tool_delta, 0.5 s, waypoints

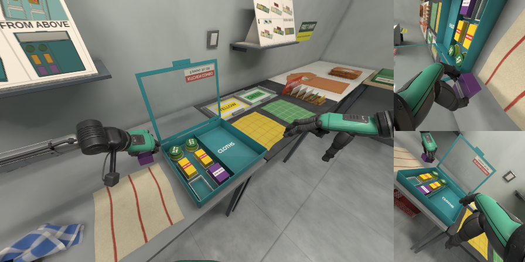R 328 290 270, -20 97 16, -74 -25 63, 96, tips 15 -12 123, 23 106 124, 6 106 125, -10 40 66, -21 39 60. L -201 392 330, -32 85 41, -89 -12 -44, 45, tips 16 -15 124, 24 -75 125, 7 -75 125, -10 -43 56, -22 -42 51. Base. Head 0 33. Camera 491, 0 65 76, 100 0 0

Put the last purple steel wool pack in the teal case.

R500500500t500500500i500500500r500500500l500500500 L617377388489502481485t501476496i499511498m500513497r500500500l501501501 B500500500
